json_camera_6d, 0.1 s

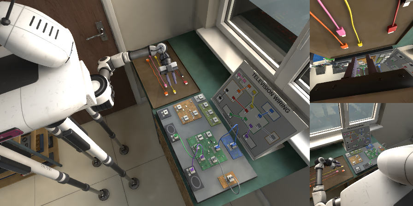R 112 -127 1182, 32 92 21, 93 -34 10, 27. Base. Camera 1006, -11 -54 -83
{"arm": {"position": [0.112, -0.127, 1.182], "rotation": [-0.167, -0.166, 0.972, 0.934, -0.343, 0.102], "gripper": 0.027}, "base": [0.000, 0.000, 0.000]}

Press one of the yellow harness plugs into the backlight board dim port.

{"arm": {"position": [0.112, -0.127, 1.182], "rotation": [-0.168, -0.169, 0.971, 0.934, -0.343, 0.102], "gripper": 0.027}, "base": [0.000, 0.000, 0.000]}
